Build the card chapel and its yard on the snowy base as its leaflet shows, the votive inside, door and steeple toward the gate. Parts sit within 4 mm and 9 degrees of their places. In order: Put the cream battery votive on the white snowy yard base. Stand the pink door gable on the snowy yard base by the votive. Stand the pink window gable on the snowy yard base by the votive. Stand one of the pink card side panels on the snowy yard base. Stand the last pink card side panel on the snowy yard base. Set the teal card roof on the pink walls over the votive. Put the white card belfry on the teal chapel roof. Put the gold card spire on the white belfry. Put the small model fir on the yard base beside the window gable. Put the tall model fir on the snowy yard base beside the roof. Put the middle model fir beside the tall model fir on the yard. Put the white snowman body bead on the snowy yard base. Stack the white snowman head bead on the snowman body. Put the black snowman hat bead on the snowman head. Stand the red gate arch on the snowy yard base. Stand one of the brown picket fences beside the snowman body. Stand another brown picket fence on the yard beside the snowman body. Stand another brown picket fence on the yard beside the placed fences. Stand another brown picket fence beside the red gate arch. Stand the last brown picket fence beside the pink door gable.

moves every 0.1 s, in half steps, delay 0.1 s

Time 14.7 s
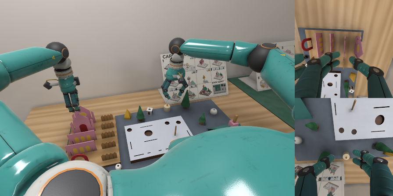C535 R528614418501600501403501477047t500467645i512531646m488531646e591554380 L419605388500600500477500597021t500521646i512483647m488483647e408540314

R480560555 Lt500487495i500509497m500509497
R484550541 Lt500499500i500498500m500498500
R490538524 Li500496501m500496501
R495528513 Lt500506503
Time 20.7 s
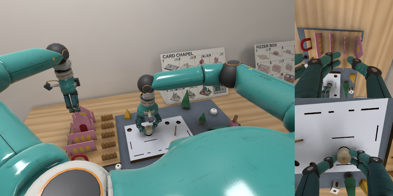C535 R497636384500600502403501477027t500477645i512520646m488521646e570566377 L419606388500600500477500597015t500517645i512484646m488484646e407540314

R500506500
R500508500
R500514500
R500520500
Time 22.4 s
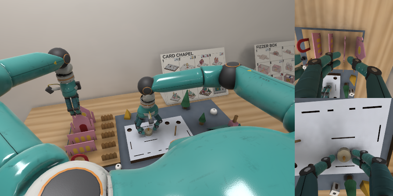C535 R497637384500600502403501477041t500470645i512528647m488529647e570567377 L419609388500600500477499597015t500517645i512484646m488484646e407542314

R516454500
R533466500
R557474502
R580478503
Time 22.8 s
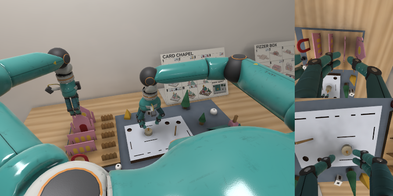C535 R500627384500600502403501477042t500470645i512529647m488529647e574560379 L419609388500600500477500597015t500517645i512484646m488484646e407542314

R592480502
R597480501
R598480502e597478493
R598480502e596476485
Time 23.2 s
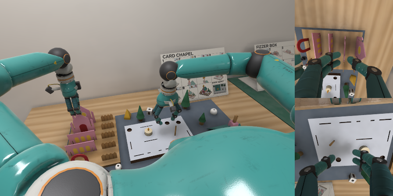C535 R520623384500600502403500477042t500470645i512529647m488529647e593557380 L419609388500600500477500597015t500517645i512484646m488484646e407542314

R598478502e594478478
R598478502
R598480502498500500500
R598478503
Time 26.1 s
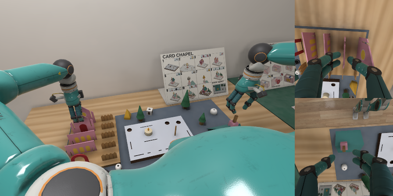C535 R593610385501600501403501477042t500470645i512529647m488529647e654541343 L419621388500600500476500597015t500517645i512484646m488484646e407547316

L500514500
L500510500
hold
hold
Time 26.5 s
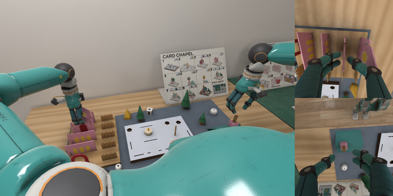C535 R593610385501600501403501477042t500470645i512529647m488529647e654541343 L419624389500600500476500597015t500517645i512484646m488484646e407548316

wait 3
Lt500496500i500505500m500505500
hold
Lt500495500i500505500m500505500
Lt500496500i500505500m500505500
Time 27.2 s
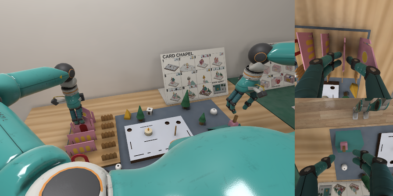C535 R593610385501600501403501477042t500470645i512529647m488529647e654541343 L419624389500600500476499597009t500514645i512488647m488488647e407548316

Lt500496500i500505500m500505500
Lt500496500i500505500m500505500
Lt500496500i500505500m500505500
Lt500498499i500502499m500502499
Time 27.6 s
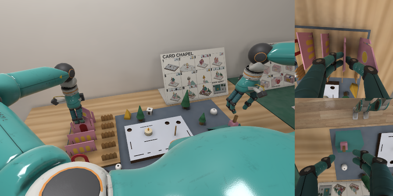C535 R593610385501600501403501477042t500470645i512529647m488529647e654541343 L419624389500600500476499597000t500510646i512493647m488492647e407548316

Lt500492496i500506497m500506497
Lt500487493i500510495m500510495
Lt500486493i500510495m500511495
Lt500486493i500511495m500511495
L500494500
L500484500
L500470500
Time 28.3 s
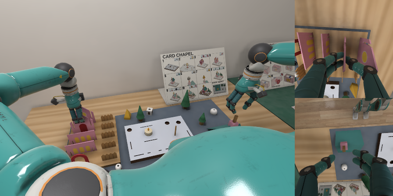C535 R593610385501600501403501477042t500470645i512529647m488529647e654542343 L419623389500600500476500597000t500509645i512494646m488494646e407548316

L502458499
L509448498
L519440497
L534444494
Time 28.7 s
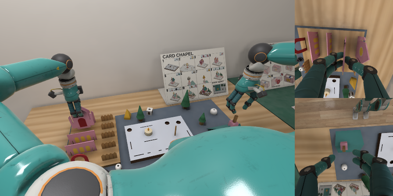C535 R593610385501600501403501477042t500470645i512529647m488529647e654541343 L420613388500600501476499597000t500509645i512494646m488494646e407545315

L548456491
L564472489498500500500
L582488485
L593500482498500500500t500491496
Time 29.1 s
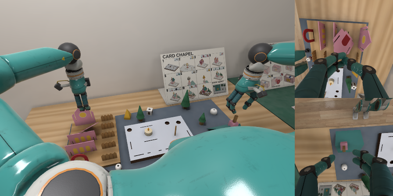C535 R593610385501600501403501477042t500470645i512529647m488529647e654541343 L432605386500600500476500597000t500504643i512497645m488497645e408540315

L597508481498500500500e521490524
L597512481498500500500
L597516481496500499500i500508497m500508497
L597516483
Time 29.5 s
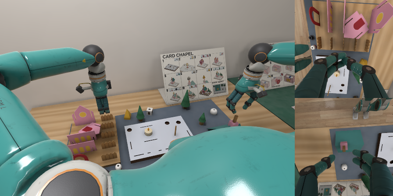C535 R593610385501600501403501477042t500470645i512529647m488529647e654541343 L454607382499600499476501597000t500503643i512497645m488497645e412538320

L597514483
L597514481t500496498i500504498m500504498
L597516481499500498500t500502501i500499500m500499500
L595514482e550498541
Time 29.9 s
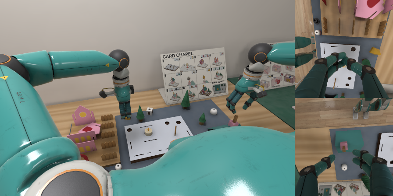C535 R593610385501600501403501477042t500470645i512529647m488529647e654541343 L476610378500600498476502597000t500504643i512497645m488497645e420539328

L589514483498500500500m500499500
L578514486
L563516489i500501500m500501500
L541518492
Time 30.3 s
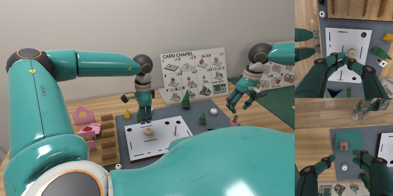C535 R593610385501600501403501477042t500470645i512529647m488529647e654541343 L494613374500600497476503597000t500505644i512496646m488496646e431539337

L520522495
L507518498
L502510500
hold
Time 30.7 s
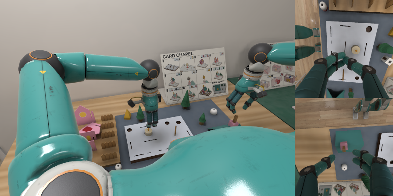C535 R593610385501600501403501477042t500470645i512529647m488529647e654541343 L499617373500600497476503597000t500505644i512496646m488496646e435541340

L500500500
hold
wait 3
R492490500500500502500t500508500i500491500m500491500 L492488498t500501500i500499500m500499500
R479482501499500504500t500502500i500499500m500498500 L483476496t500505501i500495500m500495500
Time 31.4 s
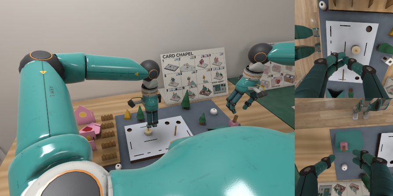C535 R593610385500600501403501477042t500470645i512529647m488529647e654541343 L498617373501600497476503597000t500506644i512496646m488496646e435541340

R457486500497502505500t500507499i500495499m500495499 L461470490t500510502i500490501m500490501
R436498501494502507500t500505500i500495500m500495500 L440470483t500511502i500489501m500489501
R415506502493502511500i500495500 L421470478
R401510502493504513500t500504500i500496500 L409472476t500504500
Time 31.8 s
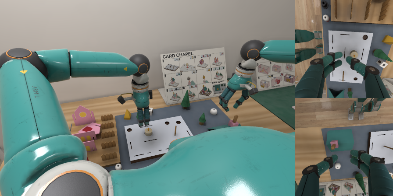C535 R582608385496600498403495478028t500478645i512523646m488523646e650543349 L488610370501600497476503597011t500515646i512487647m488487647e428538334

R395512501492504515500t500504500i500495500m500495500e446518559 L405472475500500500500
R393512500491504518500t500505499i500496499m500496499 L406472473502500500500e440480426
R395512501491506518500t500502500i500497500m500497500 L406470473
R397512501491506520500t500503499i500497499m500496499 L407468475
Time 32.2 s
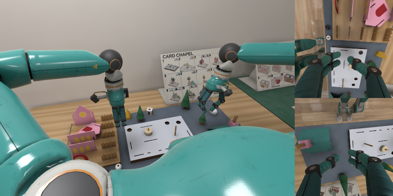C535 R558610385484598492403482482018t500483645i512518646m488518646e638547362 L467604365501600498476502597016t500517646i512484647m488484647e413534319

R397516501490506522500t500507497i500494498m500493498 L407472475500500502500
R394514503492506523500t500499500i500500501m500501500 L407472475
R395512501492506523500t500497501m500502501 L405470475502500500500
R397512501492506523500e444530527 L405470475
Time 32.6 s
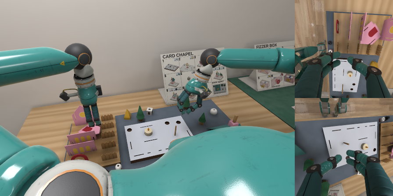C535 R534613386468594487407466488012t500485644i512515646m488514646e626555371 L447597359500600499476501597016t500517646i512484647m488484647e403533302

R397514501492506523500i500501500e443532523 L406472473
R397514501492506525500t500499501e442538519 L409472476
R397514501494506525500e442540517 L413472479501500502500
R397516501494506523500e439542514 L421476478
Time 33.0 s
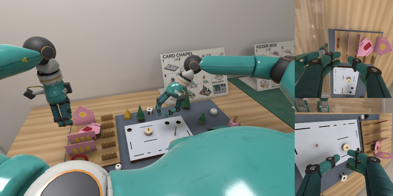C535 R511616386451585482414450495018t500482645i512516646m488517647e612562376 L426591353500600500476500597016t500517646i512484647m488484647e398532285

R395516501494506523500e437542511 L433482481
R394512503496506524500e435540505 L448488487
R397516501496506524500e434542500 L465502491
R397514501497506522500 L481510495
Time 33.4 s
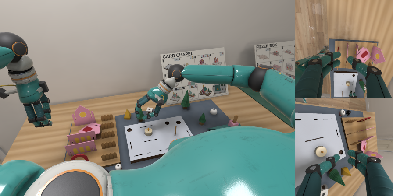C535 R487619386437575481424435501018t500482646i512517646m488517647e598571378 L412588350500600500476499597016t500517646i512484647m488484647e397533277

R397516501495506519500 L492512498500500500500
R395514501497506520500
R397514501498506518500
R403514501498504516500
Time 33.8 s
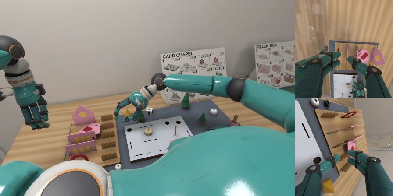C535 R463622386425564481434425506018t500482646i512517646m488517647e580580377 L410589349500600501476499597016t500517646i512484647m488484647e397533275

R418514500501504515500e427520478
R434516500501504511500
R458518502
R479522501499502504500
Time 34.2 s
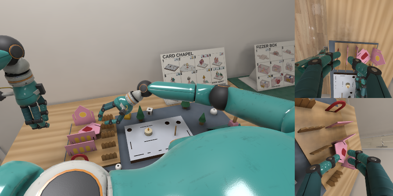C535 R446625386420557482441419508018t500482646i512517646m488517647e564586371 L411589349499600501476499597016t500517646i512484647m488484647e397533275

R492514500
R498504500
hold
hold
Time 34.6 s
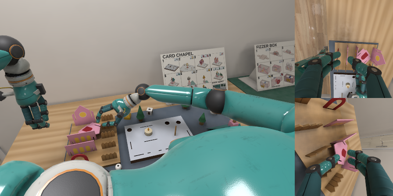C535 R445627386419555483443419509018t500482646i512517646m488517647e561588369 L411589349499600501476499597016t500517646i512484647m488484647e397533275

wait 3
R500510500
R500520500500500498500
R498528500
R498532500
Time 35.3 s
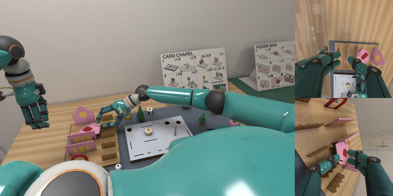C535 R445629386419556483442419509018t500482646i512517646m488517647e560589369 L411589349499600501476499597016t500517646i512484647m488484647e397533275

R496530499
R496526499
R492518498
R488510497
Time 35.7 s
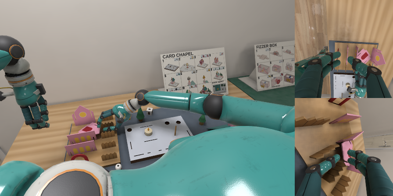C535 R444636386419556483442419509018t500482646i512517646m488517647e558592366 L411589349499600501476499597016t500517646i512484647m488484647e397533275

R486506499
R482504498
R482504498
R484502498
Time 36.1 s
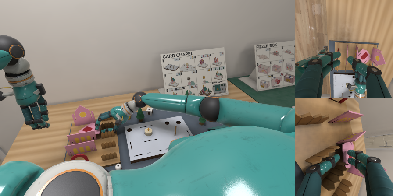C535 R441638386419556483442419509018t500482646i512517646m488517647e554593364 L411589349499600501476499597016t500517646i512484647m488484647e397533275

R488502499
R490502498
hold
hold
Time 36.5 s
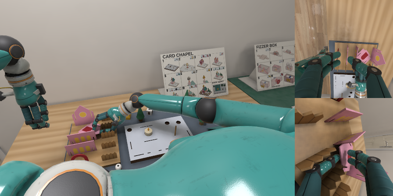C535 R438638385419556483442419509018t500482646i512517646m488517647e550592362 L411589349499600501476499597016t500517646i512484647m488484647e397533275

hold
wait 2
R498500501498500500500t500505500i500495500m500495500
R496500501496500501500
R496500499496500501500t500506500m500495500
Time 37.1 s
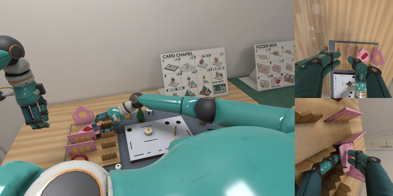C535 R438638386419556482442419509017t500482646i512516646m488516647e550592362 L411589349499600501476499597016t500517646i512484647m488484647e397533275

R498500500t500506500i500495500m500494500
Rt500505500i500495500m500495500
Rt500506500i500495500m500494500
Rt500501500i500495500m500499500
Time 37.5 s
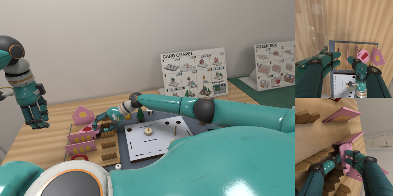C535 R437638386419555481442419511003t500489646i512510647m488510647e549592361 L411589349499600501476499597016t500517646i512484647m488484647e397533275

Rt500503498i500498499m500497498
Rt500509495i500494497m500493496
Rt500515493i500491496m500489495
Rt500516492i500490495m500488495
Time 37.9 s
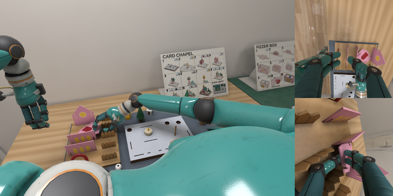C535 R437638386419555481442419511001t500490646i512508647m488508647e549592361 L411589349499600501476499597016t500517646i512484647m488484647e397533275

hold
hold
R500496500497502497500
R500492500495502497500
